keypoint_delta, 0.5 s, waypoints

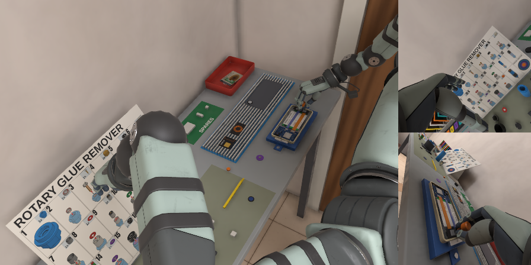R 258 843 913, -34 94 -5, -93 -34 -10, 0, tips 13 34 103, 21 47 106, 6 41 104, -8 36 47. L -197 547 390, 0 100 0, 84 0 -54, 81, tips 13 10 103, 18 -89 104, 3 -89 105, -11 -90 102. Base. Camera 879, -8 71 70, 99 11 0

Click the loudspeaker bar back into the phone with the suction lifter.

R508516500495498498495497498t501512496i497491497m499496499r500499500 L500500499 B500500500
